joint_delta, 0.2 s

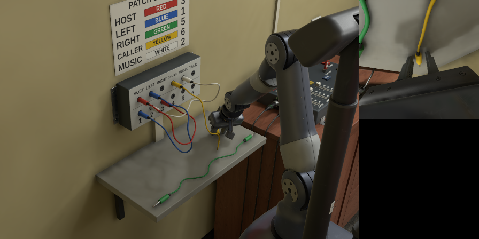R joints 18 30 106 -4 13 11, 522 -149 16, 49 -17 -85, 41 91 5, 31. Torso joints 402. Camera -412 912 953, 62 -58 -53, -68 -73 0

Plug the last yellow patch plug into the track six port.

R499500499499502502469
